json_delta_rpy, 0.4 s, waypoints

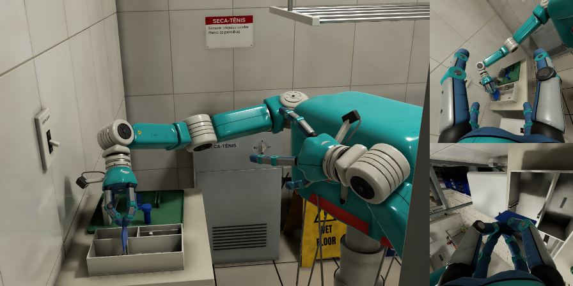R 667 -126 118, 19 61 -77, -88 -24 -41, 0, tips 0 -6 121, 9 0 119, 0 7 122, -6 0 121. L 419 155 334, -1 -99 -14, -100 0 3, 126, tips 0 73 123, 73 0 123, 0 -73 123, -73 0 123. Base. Camera 926 775 638, -46 -82 -34, -87 50 -2

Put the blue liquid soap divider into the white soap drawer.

{"right": {"position": {"x": 2.5, "y": 0.8, "z": -6.6}, "rotation": {"roll": -1.7, "pitch": 0.7, "yaw": 0.5}, "thumb": {"thumb_x": -3.0, "thumb_y": 31.0, "thumb_z": -29.0}, "index": {"index_x": -33.0, "index_y": 1.0, "index_z": -33.0}, "middle": {"middle_x": -1.0, "middle_y": -40.0, "middle_z": -71.0}, "ring": {"ring_x": 40.5, "ring_y": 0.0, "ring_z": -59.3}}, "left": {"position": {"x": 1.4, "y": 0.6, "z": -0.8}, "rotation": {"roll": 0.0, "pitch": -0.1, "yaw": -0.1}}, "base": {"forward": 2.1, "left": 0.0, "turn_left": 0.0}}
